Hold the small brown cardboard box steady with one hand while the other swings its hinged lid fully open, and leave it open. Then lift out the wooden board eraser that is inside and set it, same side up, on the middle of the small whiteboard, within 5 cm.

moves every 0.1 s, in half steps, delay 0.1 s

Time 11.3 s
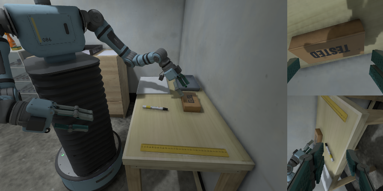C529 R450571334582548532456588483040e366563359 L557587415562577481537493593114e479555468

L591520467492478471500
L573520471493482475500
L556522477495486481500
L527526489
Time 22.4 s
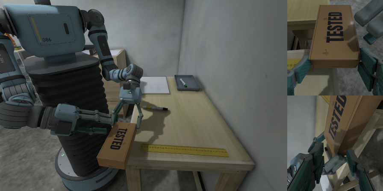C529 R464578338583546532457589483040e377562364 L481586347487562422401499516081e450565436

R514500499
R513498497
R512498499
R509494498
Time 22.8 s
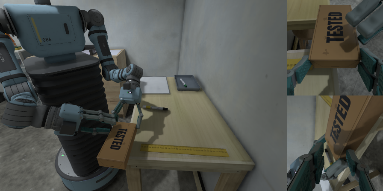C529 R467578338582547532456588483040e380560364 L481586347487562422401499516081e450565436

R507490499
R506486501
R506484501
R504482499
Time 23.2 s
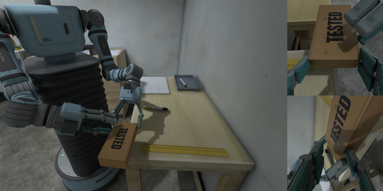C529 R468577337582548532455588483041e381560363 L482585347488561422401499514081e450565436

R504482499
R506478501
R507472499
R509466498
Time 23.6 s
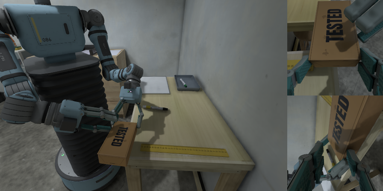C529 R468575337581549532454587483041e382559363 L482585347488560421401499514081e451565437

R512464499
R516462498
R523460497
R529464495
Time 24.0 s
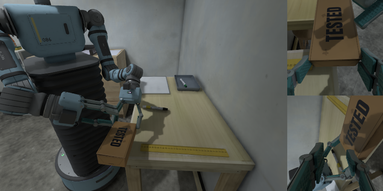C529 R471567337582548531455588483040e385557362 L481586347487562422401499516080e450565436

R533468494
R536472495
R539476495
R541482494
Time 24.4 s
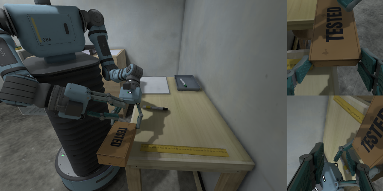C529 R478561336582547532456588483040e391551359 L481586347487562422401499516080e450565436

R542488492
R545494493
R547500492
R547506492
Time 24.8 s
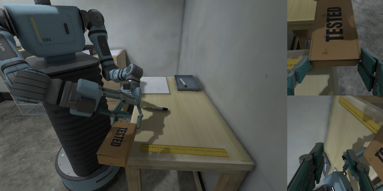C529 R487558335582547532456588483040e397544357 L481586347487562422401499516080e450565436

R538508490
R504504492
R463500491
R429498490
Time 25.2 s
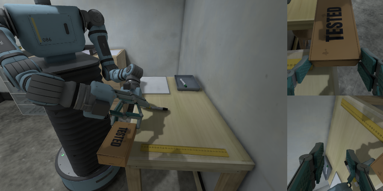C529 R494559333582547532456588483040e401537354 L481586347487562422401499516080e450565436

R409498490
R399500487
R399500487
R399500487
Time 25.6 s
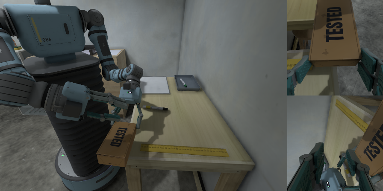C529 R476558330583547530456588483040e390549355 L481586347487562422401499516080e450565436

R406498490
R420498491
R438500495
R465500497
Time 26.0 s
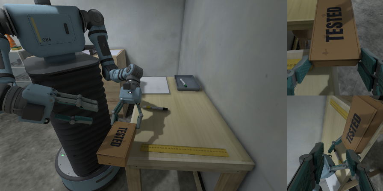C529 R457558328583547530456588483040e374556352 L481586347487562422401499516080e450565436

hold
hold
hold
R500506497500506500500 L499494488502500499500
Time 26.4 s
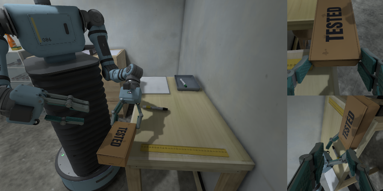C529 R453558327582547531456588483040e370557351 L481586347487562422401499516080e450565436

R504510495500514500500 L498490478503500498500
R507518492500522500500 L498486468505500496500
R507522489500530500500 L497484464506500498500
R509526488500534500500 L498482461506500498500
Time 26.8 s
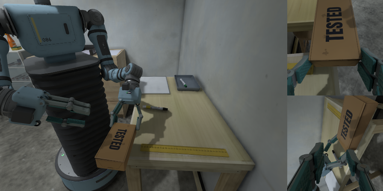C529 R454560326585547524454588487040e370559353 L481584343488564424401500516080e450563431

R509524488500534500500 L499482463505502496500
R511526489500536500500 L499482463505502496500
R511526489499536498500 L497482464505500496500
R518524491499532498500 L498484468503500498500
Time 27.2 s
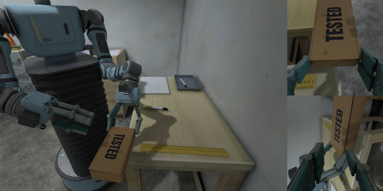C529 R456565323588548503452588499040e369564363 L481581335488568427401501517080e451558422

R524522494500526500500 L500488474503500498500
R532518498500516500500 L499492486
R534514501 L499496496
hold
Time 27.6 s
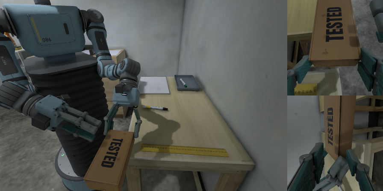C529 R461570322587547487454588508040e374566372 L480579329490570430402502517080e452553417

R507500502
hold
hold
R506500498
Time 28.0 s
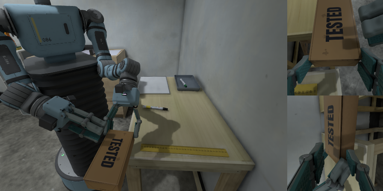C529 R463571322587547486454588508040e376565373 L480579329490570429401502517080e451553417

R513502497500502500500
R515502496
R513500497
R512498499
